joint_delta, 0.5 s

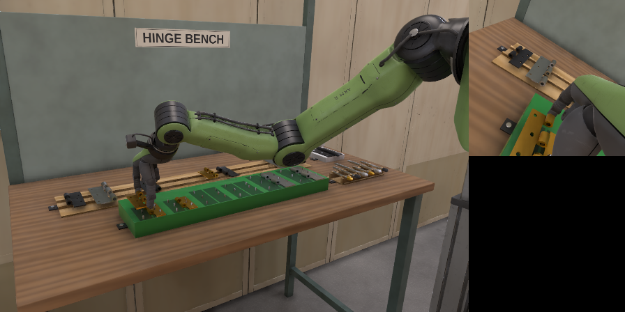R joints 26 40 81 -99 79, 510 -548 84, 9 -2 -100, -5 -100 1, 45, tips 14 6 124, 15 89 126, 6 44 63, -10 42 56. Torso joints 742. Base. Camera 796 229 431, -55 -78 -29, -82 57 2

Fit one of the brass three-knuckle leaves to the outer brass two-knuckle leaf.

R479500498509514485t502529496i503471497m500500500r500500500 B500500500
